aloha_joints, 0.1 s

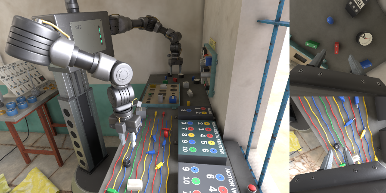R joints 96 33 -124 98 -59 1 -124, 519 -281 106, 0 0 -100, 99 14 0, 32. L joints 84 80 -113 84 -61 2 54, 366 648 80, 0 -1 -100, 65 76 -1, 72. Torso joints 812. Base. Camera 872 -696 555, -48 77 -43, 87 49 -8
[1.466, 1.402, -1.969, 1.469, -1.071, 0.040, 0.939, 0.65, 1.667, 0.572, -2.165, 1.707, -1.025, 0.009, -2.171, 0.29, 0.812, 0.000, 0.000, 0.000]

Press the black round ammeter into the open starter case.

[1.466, 1.346, -2.022, 1.191, -1.045, 0.173, 0.898, 0.65, 1.666, 0.571, -2.166, 1.704, -1.025, 0.011, -2.172, 0.29, 0.812, 0.000, 0.000, 0.000]
